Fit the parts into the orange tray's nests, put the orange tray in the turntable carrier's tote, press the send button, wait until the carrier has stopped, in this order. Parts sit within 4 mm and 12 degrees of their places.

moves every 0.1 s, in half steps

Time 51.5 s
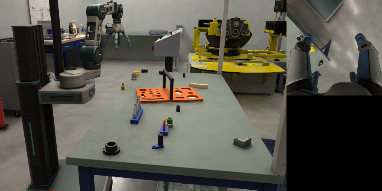C517 R449553739500600500500500600160t500407658i593500658m500593658r407500658e424495671

hold
R500494500
R500480500e500482500
R500464500e500464500
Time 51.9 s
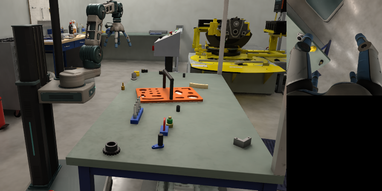C517 R449550739500600500500500600160t500407658i593500658m500593658r407500658e424494671

R500452500e500454500
R500450500e500456500
R500452500e500456500
R500464497e500456497
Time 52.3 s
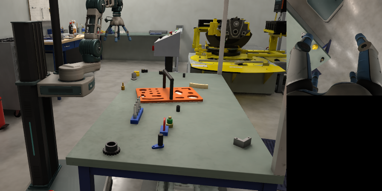C517 R449540739500600500500500600160t500407658i593500658m500593658r407500658e424484671

R500482497e500470497
R500496500
hold
hold
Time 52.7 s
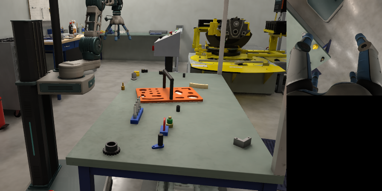C517 R448539739500600500500500600160t500407658i593500658m500593658r407500658e424480671

hold
hold
B499500498
B494500490
B486500478
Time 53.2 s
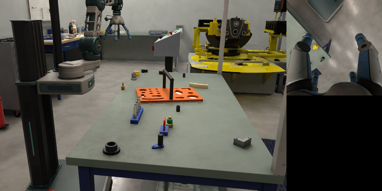C517 R449539738500600500500500600160t500407658i593500658m500593658r407500658e423480671

R500498497 B478501466
B471501455
B465502446
R500500500 B459502438
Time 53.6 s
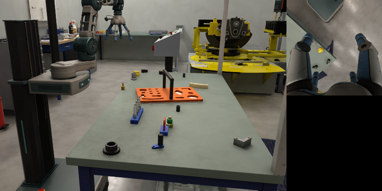C517 R452538728500600500514500599160t500407658i593500658m500593658r407500658e418480665

B455503432
B452503427
R501500498 B450504424
B449504424
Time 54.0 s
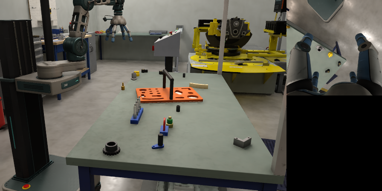C517 R454539714500600500532500595160t500407658i593500658m500593658r407500658e407480657

B450504426
B452503429
B455503433
B459503438
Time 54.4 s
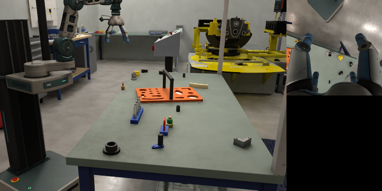C517 R451539695500600500555500584160t500407658i593500658m500593658r407500658e393480652

B464502446
R500500500 B470502457
B478501467
B485501478
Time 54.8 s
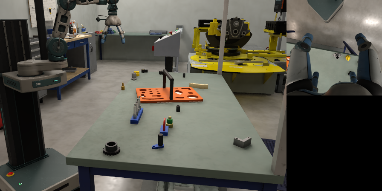C517 R448538684500600500566500575160t500407658i593500658m500593658r407500658e385480650

R502500501 B493501490
B502500493
B512500488
B523500476
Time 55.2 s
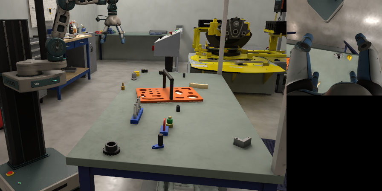C517 R449538682500600500568500573160t500407658i593500658m500593658r407500658e385480649

B533499463
B542498452
R502500494 B550498446
B557497442
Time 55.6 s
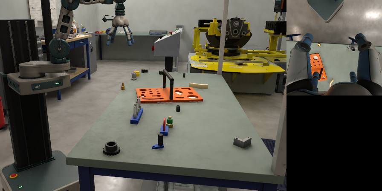C517 R465538651500600500577500564160t500407658i593500658m500593658r407500658e398480627

B562496436
B565496433
R498500496 B567496433
B566496433
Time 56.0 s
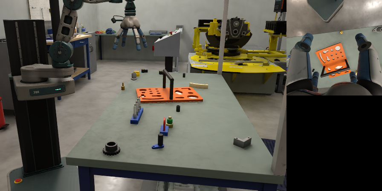C517 R483539601500600500588500548160t500407658i593500658m500593658r407500658e412480590

B564496435
B560496440
B555497446
B548497455
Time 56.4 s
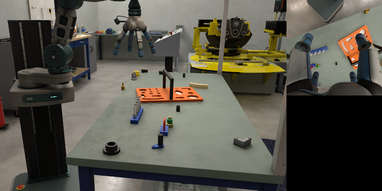C517 R490539550500600500595500531160t500407658i593500658m500593658r407500658e418480554

R499498504 B539498463
B529498473
B519499483
R501500506
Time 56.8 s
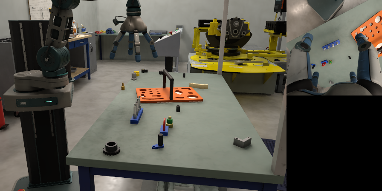C517 R490539526500600500598500522160t500407658i593500658m500593658r407500658e419480535

hold
R499498507
hold
hold
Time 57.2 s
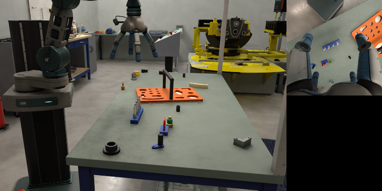C517 R490538526500600500598500522160t500407658i593500658m500593658r407500658e419480535

hold
hold
hold
B500500500
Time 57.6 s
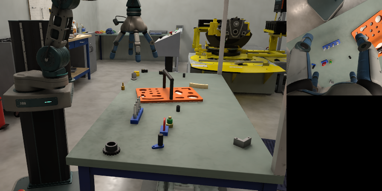C517 R490538525500600500598500522160t500407658i593500658m500593658r407500658e419480535

B501500504
B504500511
B507500521
R500500500 B510500530
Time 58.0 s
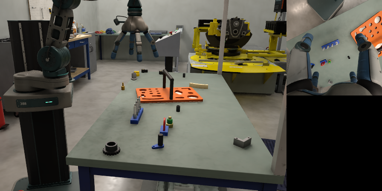C517 R492538527500600500597500525160t500407658i593500658m500593658r407500658e420480535

R500500503 B513500539
B516501547
B519501554
B521501559
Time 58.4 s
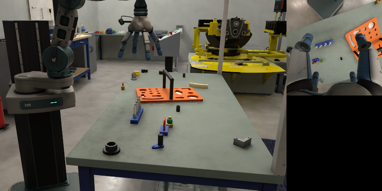C517 R498538539500600500593500537160t500407658i593500658m500593658r407500658e426480537

R500500500 B523501565
B525502572
B527502578
B528502580
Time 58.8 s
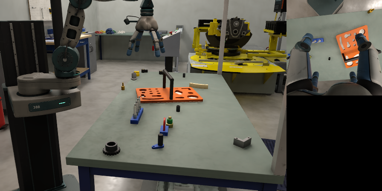C517 R504539559500600500583500555160t500407658i593500658m500593658r407500658e434480542

B528503582
B529503584
B530503583
R500500500 B530503582
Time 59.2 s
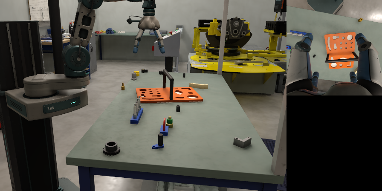C517 R506539583500600500567500574160t500407658i593500658m500593658r407500658e443480550

B529503581
B528503578
B527503575
B526503570
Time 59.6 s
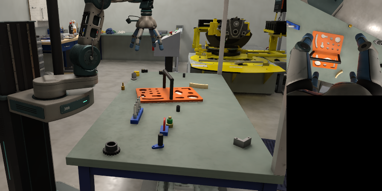C517 R502539607500600500547500588160t500407658i593500658m500593658r407500658e449480559

B524502565
B522502559
B520502554
B518502548
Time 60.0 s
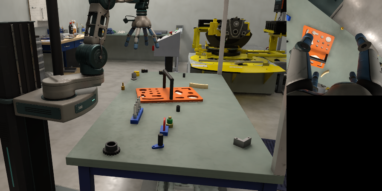C517 R496539623500600500531500595160t500407658i593500658m500593658r407500658e452480567

R501498498 B515502541
B512501533
B509501525
R501500498 B506501517
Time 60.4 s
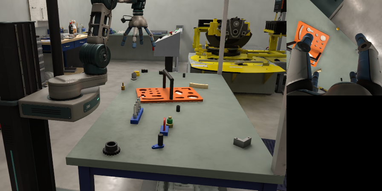C517 R490538633500600500519500598160t500407658i593500658m500593658r407500658e453480572

B503501510
R501500498
hold
hold
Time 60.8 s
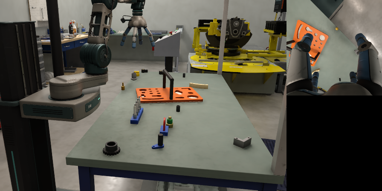C517 R490538634500600500518500598160t500407658i593500658m500593658r407500658e454480572

R489518494t500507500i493500500m500493500r507500500 B500500500
R477538490500502500500t500512500i488500500m500488500r512500500
R461562485500504500500t500511500
R449582481500506500500t500511499i489500499m500489499r511500499
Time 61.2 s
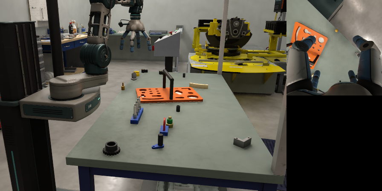C517 R487544633500600500519500598150t500416658i585500658m500585658r415500658e451479569

R443594476500506500500t500511500i489500500m500489500r511500500
R443594476500506500500t500511500i489500500m500489500r511500500
R444590477500506500500t500512500i488500500m500488500r512500500
R448582479502504501500t500512500i489500500m500489500r511500500
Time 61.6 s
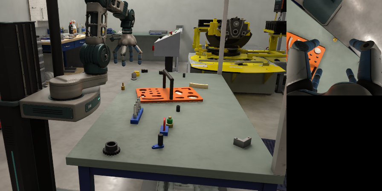C517 R475563628500600500523500597125t500429658i573500658m500573658r427500658e446478565

R462562483502504501500t500511500i489500500m500489500r511500500
R476542489t500512500i489500500m500489500r511500500
R487520495t500512500i489500500m500489500r511500500
Rt500512500i488500500m500488500r512500500
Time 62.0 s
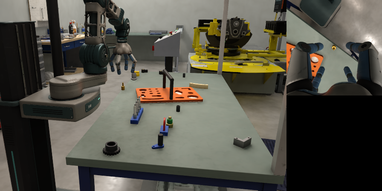C517 R468576625500600500526500597094t500445658i559500658m500558658r441500658e445478565

Rt500512500i488500500m500488500r512500500
Rt500512500i488500500m500488500r512500500
Rt500512500i488500500m500488500r512500500
Rt500513500i487500500m500487500r513500500
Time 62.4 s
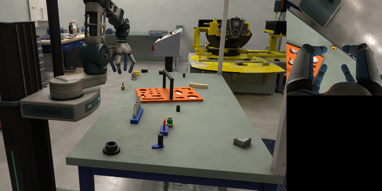C517 R468576625500600500525500597070t500458658i547500658m500547658r453500658e445478565

Rt500513500i487500500m500487500r513500500
Rt500513500i487500500m500487500r513500500
Rt500512500i487500500m500487500r513500500
Rt500506500i487500500m500487500r513500500
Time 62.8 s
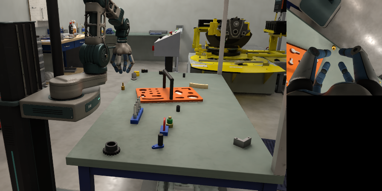C517 R468576625500600500525500597036t500475658i530500658m500530658r470500658e445478565

Rt500502499i497500499m500497499r503500499
Rt500509496i488500495m500488495r512500495
R500502500t500502499i497500499m500497499r503500499
R501512498500504500500t500507497i487500495m500487495r513500495
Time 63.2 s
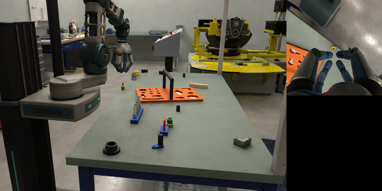C517 R468576625500600500525500597018t500483655i520500655m500520655r480500655e445478565

R501520498500506500500t500510495i482500491m500482491r518500491
R500526497500506500500t500513493i478500488m500478488r522500488
R498526499500506500500t500509496i486500493m500486493r514500493
R500526500500508500500t500493504i508500505m500507505r492500505
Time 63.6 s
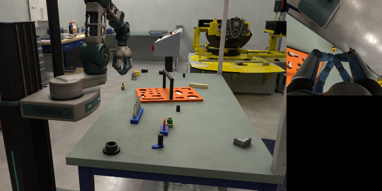C517 R468580625500600500529500596002t500489653i510500651m500510652r490500651e446478567

R500526500500508500500t500493504i507500504m500506504r493500504
R501528498500506500500t500492504i510500505m500509505r490500505
R501528498500504500500i506500503r494500503
R501528498500504500500
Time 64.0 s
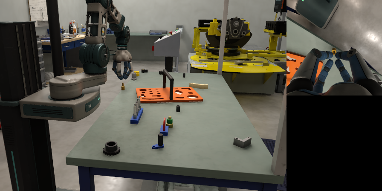C517 R468586625500600500534500594018t500481657i518500657m500518657r482500657e447479571

R500528500
R498528499
R500528500
R500526500
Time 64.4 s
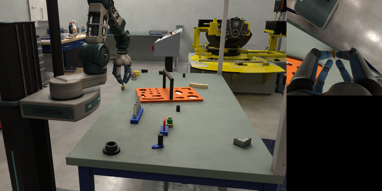C517 R468592625500600500535501594020t500480657i520500657m500520658r480500657e448480574

R500522500
R501514498
hold
hold
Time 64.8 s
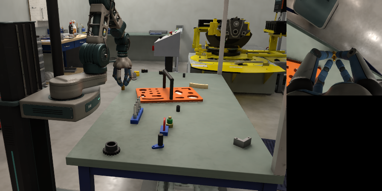C517 R468596625500600500535500594021t500480657i520500657m500520658r480500657e449481576

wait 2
Rt500505500i495500500m500495500r505500500
hold
Rt500505500m500494500
Rt500505500i495500500m500494500r505500500
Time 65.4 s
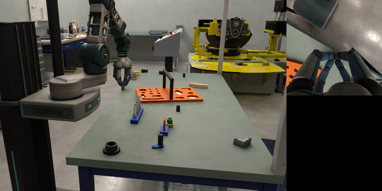C517 R468596625500600500535500594012t500485657i515500657m500516658r485500657e449481576

Rt500505500i495500500m500494500r505500500
Rt500505500i495500500m500494500r505500500
Rt500501500i495500500m500499500r505500500
Rt500504497i495500497m500493496r505500497
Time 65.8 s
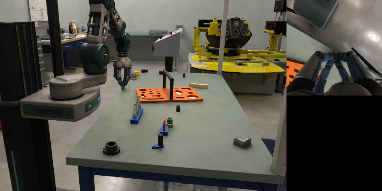C517 R468595625500600500535500594005t500488658i512500658m500512659r488500658e449481576

Rt500510494i486500492m500485491r514500492
Rt500515491i479500486m500477485r521500486
Rt500515491i478500485m500477485r522500485
Rt500514492i479500486r521500486
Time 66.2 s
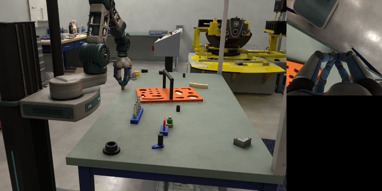C517 R468596625500600500535500594002t500489657i511500657m500510657r489500657e449481576

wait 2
Rt500510495i485500491m500484491r515500491
Rt500503499i496500498m500495498r504500498
Rt500499500i501500500m500501500r499500500
Rt500497500i503500500m500503500r497500500
Rt500495499i505500499m500506499r495500499
Rt500492500i508500500m500509499r492500500
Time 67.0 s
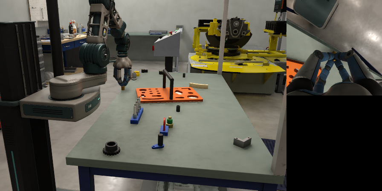C517 R468596625500600500535500594008t500486657i514500657m500514658r486500657e449481576

hold
Rt500496501i504500501m500504501r496500501
Rm500501500
hold
hold
